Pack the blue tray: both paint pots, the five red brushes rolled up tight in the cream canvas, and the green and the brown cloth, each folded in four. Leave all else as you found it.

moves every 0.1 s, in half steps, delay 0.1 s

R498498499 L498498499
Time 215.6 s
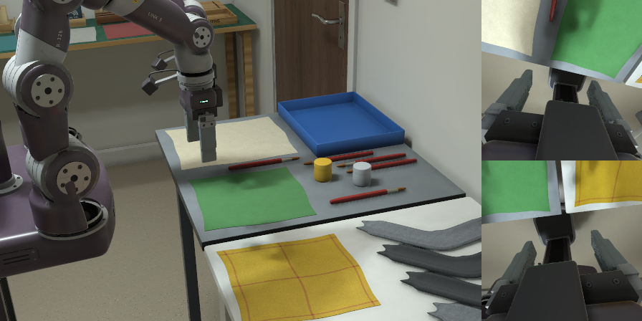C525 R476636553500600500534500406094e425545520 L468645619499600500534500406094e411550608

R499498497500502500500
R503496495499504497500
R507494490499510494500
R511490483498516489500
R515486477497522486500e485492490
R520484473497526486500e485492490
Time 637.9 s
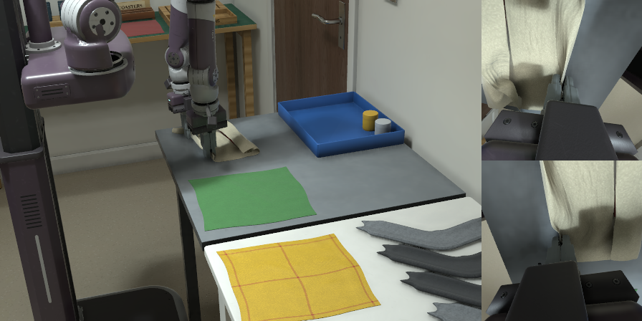C525 R470688657500600509591496541005e466561650 L455688691505600493409502459009e453561694

R498502499
hold
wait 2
R500496500 L500496500
R500488500501500503500 L503488502
R503476502501500506495 L507476504497500501500
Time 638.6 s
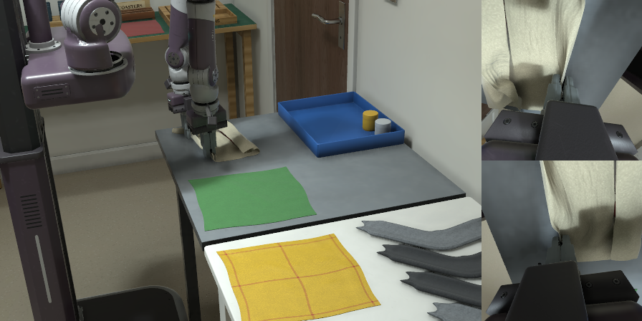C525 R470688657500600509591497541004e467560650 L455688691505600493409502459009e453560694

R506466502500500507500 L508466505496500502500
R511458505499500509500 L511458505495500504500
R514454507497500508500 L517454506496500507500
R516462508497500508500 L519462508497500508500
R518470509498500506500 L516470508498500506500
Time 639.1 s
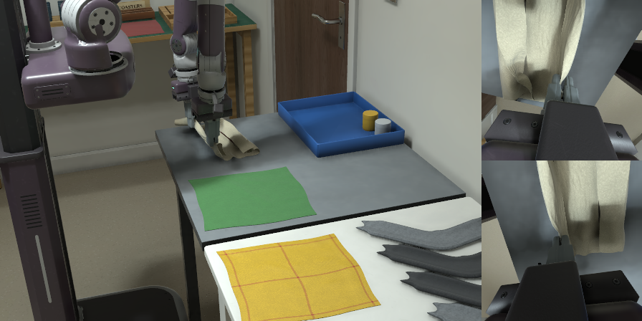C525 R474678659493599509591503541002e475550653 L459678692502599489409497459009e457550698

R516476508498500506500 L516476508498500506500
R517478511499500504500 L517478506497500505500
R520480510498500506500 L519480508497500505500
R521480509496500507500 L521480509497500505500
R523482508496500507500 L525482509497500505500
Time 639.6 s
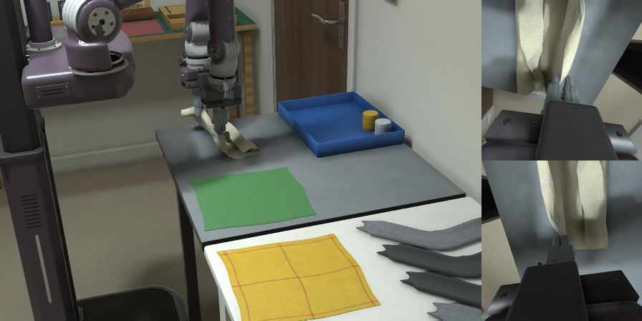C525 R479672662487599507591509541002e476546652 L464672694496599487409491459009e462545702

R527486510496500507500 L528484511497500505500
R527486510496500507500 L530486512497500508500
R528490511496500507500 L531490515497500508500
R532492514497500505500 L530492517498500506500
R527496513498500503500 L526494515499500504500
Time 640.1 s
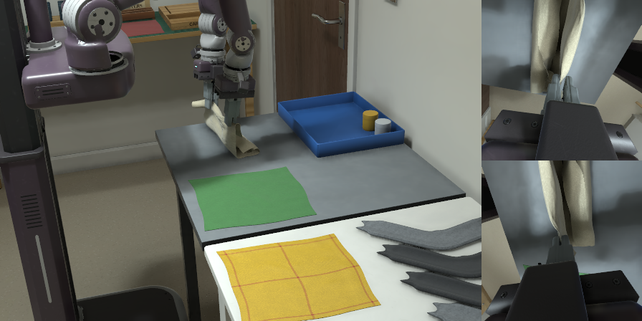C525 R486669664481598503590516540002e477547651 L471669698490598484410484460009e462544706

R516496508 L518496509
R507498504 L508498503
hold
hold
hold
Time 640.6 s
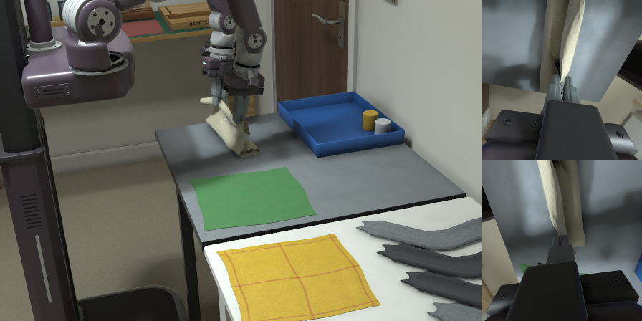C525 R490669666480598502590517540002e477548651 L475668700489598484410483460009e462545707

R498498499
hold
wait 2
R498496499502500501500 L498496499
R500494500 L500494500
R502490501503500499500 L500490500499500497500
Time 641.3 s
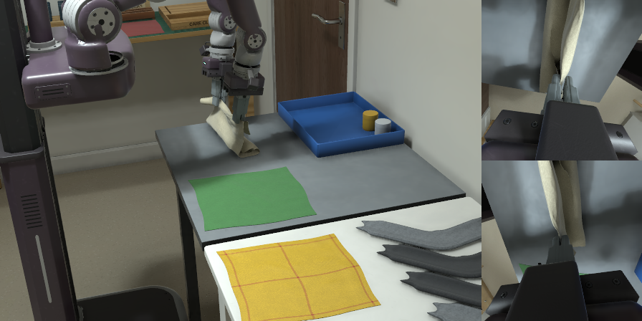C525 R490668666480598503590517540002e478547650 L475668700489598484410483460009e462545707

R502486501504500498500 L502486501498500496500
R502484501506500499500 L502484501496500495500
R500484500 L502484501499500494500
R500486500503500499500 L502488501
R500490500 L500492500499500497500
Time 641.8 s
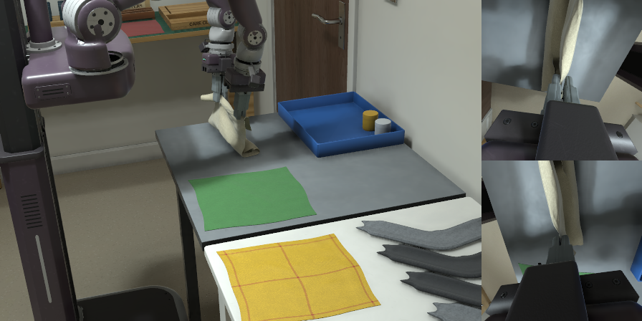C525 R491665667481598506590515541002e477544649 L476665700492598482410486460009e460541708

hold
hold
L498498499
hold
hold
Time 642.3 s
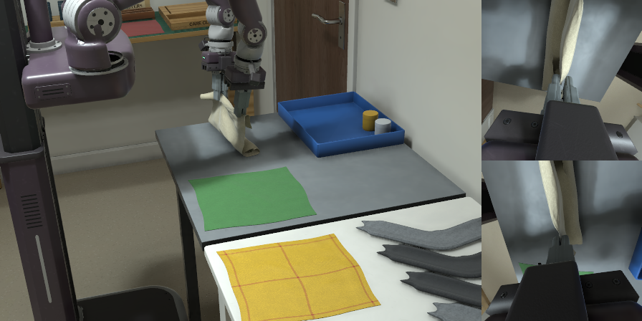C525 R491664667481598507590515541002e477544649 L476664700493598482409486460009e460541708

hold
hold
hold
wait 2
R500498500 L502498501
R506498502503502499500 L505498503498498499500
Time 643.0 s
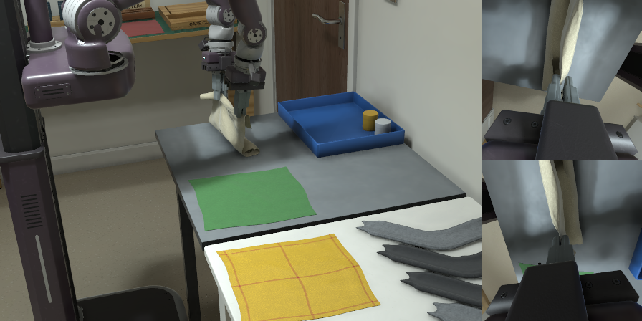C525 R491664667481598507590515541002e477544649 L476664700493598482409486460009e460541708

R513498506 L512498508
R520498510503502499500 L520500510498500499500
R524502511 L524504511498500499500
R528506511503500499500 L526508512
R527510513 L527510513
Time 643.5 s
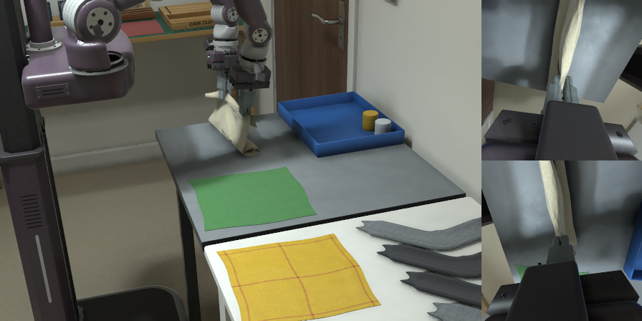C525 R496665669481598509591514540002e479547648 L481665702494598480410486459009e461544711

R527514513 L527512510
R524518511 L525516509
R522520510 L521520509
R521522509 L518524509
R518524509 L518524509
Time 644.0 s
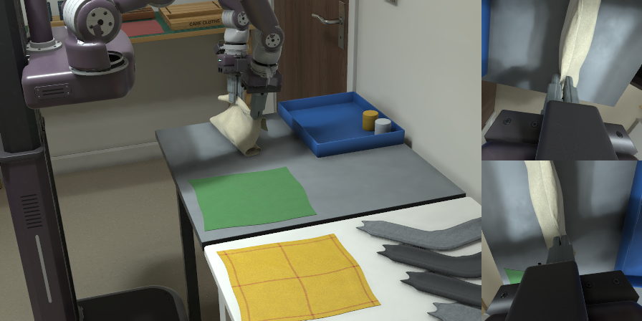C525 R503670672481598509590514540002e482554649 L488670705494598480410486459009e464550713

R516526508 L516526508
R513528506 L513526506
R509530504 L509528504
R508530503 L508530503
R505530503 L506532502
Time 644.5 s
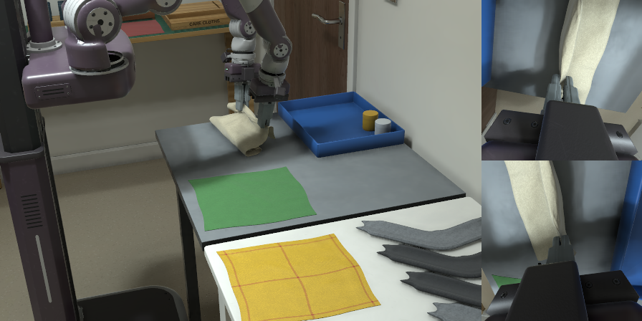C525 R507677674481598509591514540002e484563650 L492677707494598480410486459009e467558714

R502532501 L502530501
R498530499 L498528499
R498524499 L497524498
R497518498 L497518498
R496510499 L496510499
